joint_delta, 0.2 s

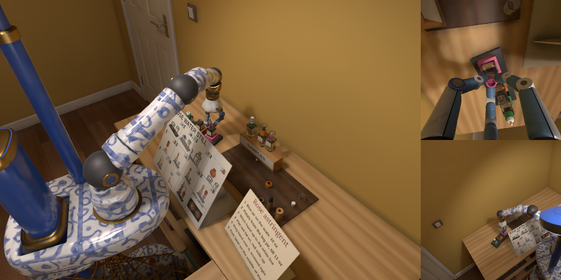R joints -20 62 37 67 -34 64 -103, 500 378 109, -6 1 -100, -94 33 6, 14, tips 0 -14 146, 13 8 146, -14 8 146. Torso joints 570. Base. Camera 217 -645 978, 19 71 -68, 96 -29 -4

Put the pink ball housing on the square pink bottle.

R500500500500500500500502t500499500i501501500m499501500 B500500500
